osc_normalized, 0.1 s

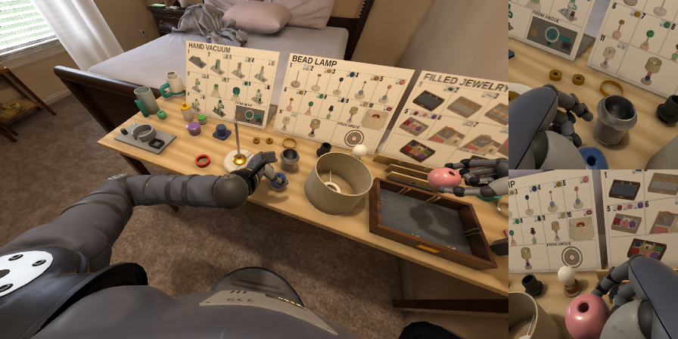R 410 -382 190, 25 70 -67, 94 -34 0, 30, tips 14 16 124, 15 77 125, 6 45 63, -10 43 56, -22 42 51. L 453 -11 89, 32 -70 -64, -91 -42 0, 51, tips 15 -2 124, 15 -92 126, 6 -43 75, -10 -40 66, -21 -39 60. Base. Camera 124 12 508, 60 10 -79, 16 -99 0

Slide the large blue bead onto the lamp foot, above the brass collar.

[0.000, 0.000, 0.000, 0.000, 0.000, 0.000, 0.70, 0.000, 0.000, 0.000, 0.000, 0.000, 0.000, 0.000, 0.000, 0.000, 0.000, 0.000, 0.000, 0.000, 0.000, 0.000, 0.004, -0.003, -0.010, 0.000, 0.000, 0.000, -0.06, 0.000, 0.000, 0.000, 0.000, 0.000, 0.000, 0.000, 0.000, 0.000, 0.000, 0.000, 0.000, 0.000, 0.000, 0.000, 0.000, 0.000, 0.000]
